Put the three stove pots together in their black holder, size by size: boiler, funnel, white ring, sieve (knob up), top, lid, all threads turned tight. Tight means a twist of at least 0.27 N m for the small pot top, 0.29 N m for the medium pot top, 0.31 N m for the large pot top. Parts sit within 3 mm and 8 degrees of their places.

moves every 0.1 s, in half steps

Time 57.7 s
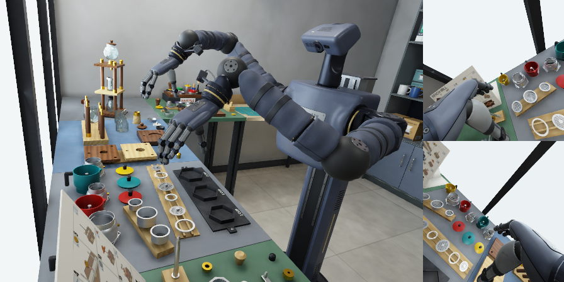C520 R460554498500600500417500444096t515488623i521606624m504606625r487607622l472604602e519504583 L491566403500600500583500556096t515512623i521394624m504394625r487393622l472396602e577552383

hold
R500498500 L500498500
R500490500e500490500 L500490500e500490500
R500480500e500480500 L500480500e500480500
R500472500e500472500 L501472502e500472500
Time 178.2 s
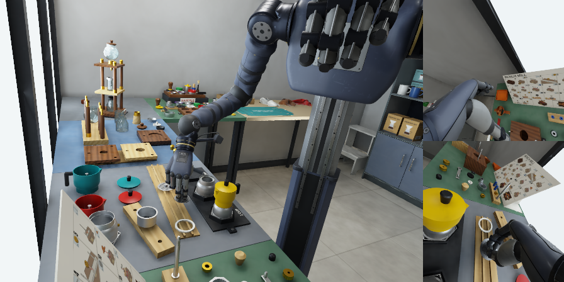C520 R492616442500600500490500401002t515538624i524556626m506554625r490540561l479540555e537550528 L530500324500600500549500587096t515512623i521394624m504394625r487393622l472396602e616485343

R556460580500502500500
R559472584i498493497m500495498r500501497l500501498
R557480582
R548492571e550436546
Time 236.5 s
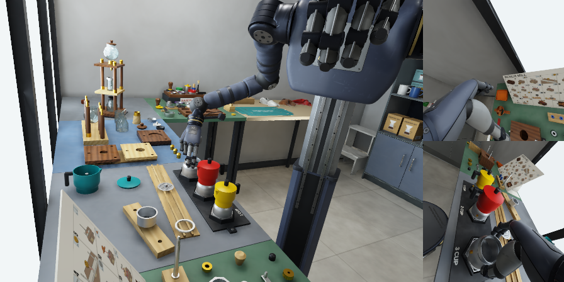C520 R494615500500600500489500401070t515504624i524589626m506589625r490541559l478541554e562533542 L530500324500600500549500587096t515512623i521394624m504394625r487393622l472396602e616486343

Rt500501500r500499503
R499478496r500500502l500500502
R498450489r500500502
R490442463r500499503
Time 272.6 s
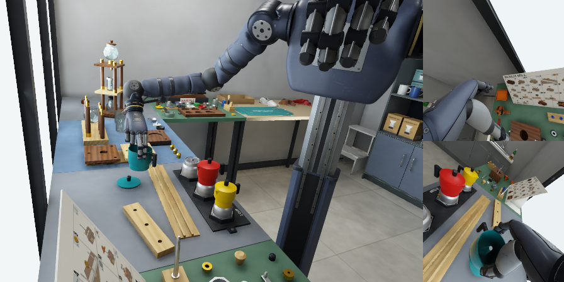C520 R449601479499600500546501411075t515503625i524593626m506593625r490543556l478542550e505538529 L530500324500600500549500587096t515512623i521394624m504394625r487393622l472396602e616486343

R563486530501398497500
R563486530501396497500
R562486531502396499500e470454516
R562488531502396499500e464436522
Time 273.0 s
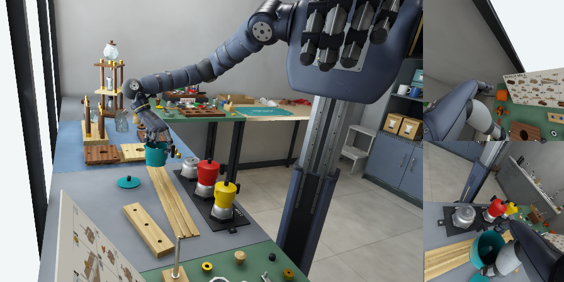C520 R462598485499600500595501469075t515503625i524593626m506593625r490543556l478542550e499530532 L530500324500600500549500587096t515512623i521394624m504394625r487393622l472396602e616486343

R563488530502396499500e468436521
R563486530501396497500e477446516
R563486530501398497500e481450515
R563488530502398499500
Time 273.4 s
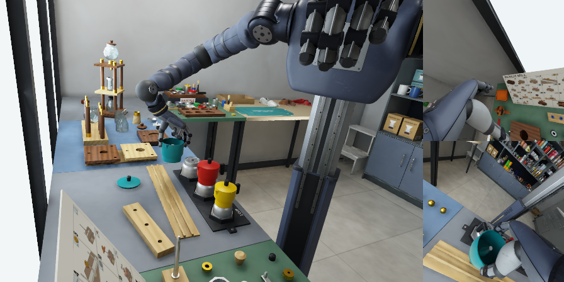C520 R476596491500600500589500545075t515503625i524593626m506593625r490543556l478542550e493517537 L530500324500600500549500587096t515512623i521394624m504394625r487393622l472396602e616486343

R563488530502398499500
R559492527502400499500
R557498524500406500500
R548504521500424500500
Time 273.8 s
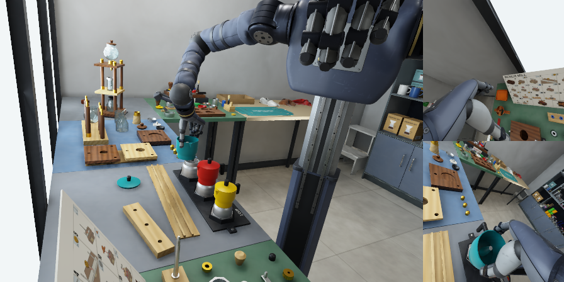C520 R489595498500600500534500594075t515503625i524593626m506593625r490543556l478542550e489506538 L530500324500600500549500587096t515512623i521394624m504394625r487393622l472396602e616486343

R534510515500446500500
R517510508500472500500
hold
R499500498502500499500
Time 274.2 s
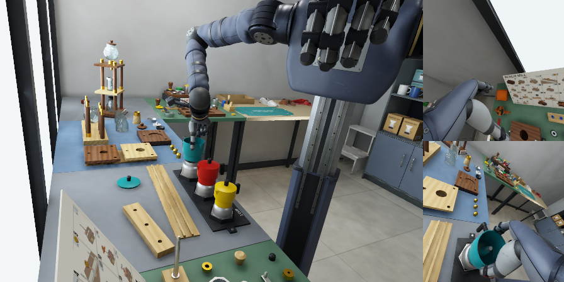C520 R494596500500600500508500600075t515503625i524593626m506593625r490543556l478542550e487503537 L530500324500600500549500587096t515512623i521394624m504394625r487393622l472396602e616486343

Rt504542493
hold
hold
R501502502
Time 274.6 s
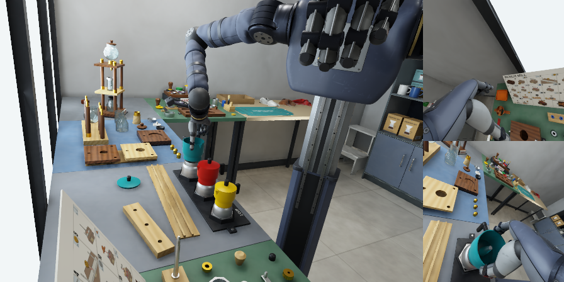C520 R494597500500600500509500600075t516503625i524593626m506593625r490543556l478542550e486504536 L530500324500600500549500587096t515512623i521394624m504394625r487393622l472396602e616486343

R501506502e495498496
R501508502e488494489
R500508500e484492487
R500508500t501541494e483492485
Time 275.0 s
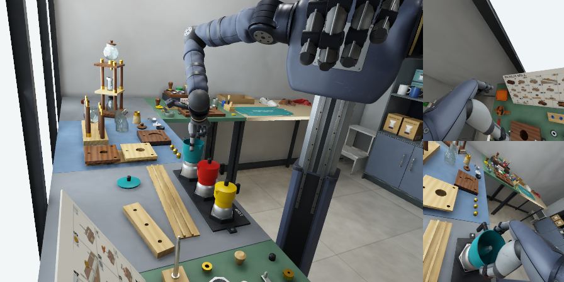C520 R494598500500600500509500600075t516503625i524593626m506593625r490543556l478542550e484503534 L530500324500600500549500587096t515512623i521394624m504394625r487393622l472396602e616485343

R500508500e487496487
R502508499e491500489
R503506501e491498489
R500506500e489498488
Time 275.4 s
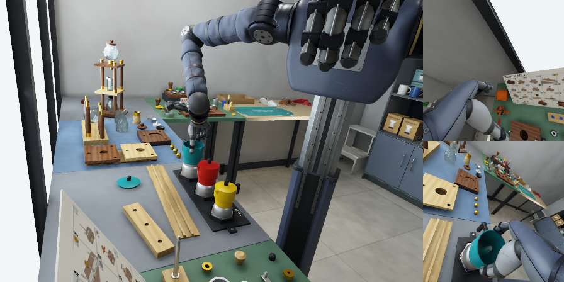C520 R494600500500600500509500600075t516503625i524593626m506593625r490543556l478542550e482502532 L530500324500600500549500587096t515512623i521394624m504394625r487393622l472396602e616485343

R500508500e493500493
Re497502495
R500498500
R498498501
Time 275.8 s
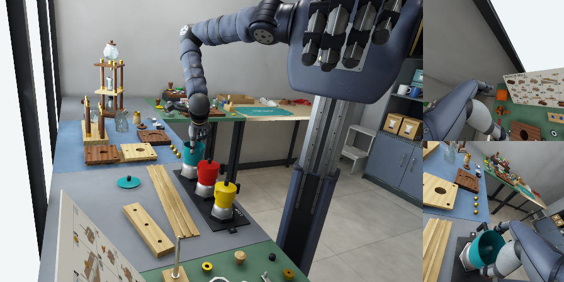C520 R494601500500600501509499600075t515503625i524593626m506593625r490543556l478542550e480502531 L530500324500600500549500587096t515512623i521394624m504394625r487393622l472396602e616486343

hold
hold
R500500500
hold
